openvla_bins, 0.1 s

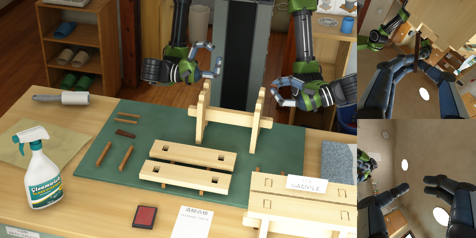R 125 -214 1542, 77 -48 -42, -57 -81 -13, 26, tips 0 -22 130, 12 20 130, -12 21 130. L 310 -98 1543, -83 -28 48, -44 85 -28, 2, tips 0 9 144, 12 -10 146, -12 -9 146. Base. Camera 1058, 2 -82 -58

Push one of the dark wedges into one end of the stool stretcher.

128 127 127 128 128 128 53 128 128 128 128 128 128 128 128 128 126 136 137 117 122 125 0 128 128 128 128 128 128 128 128 128 128 128 128
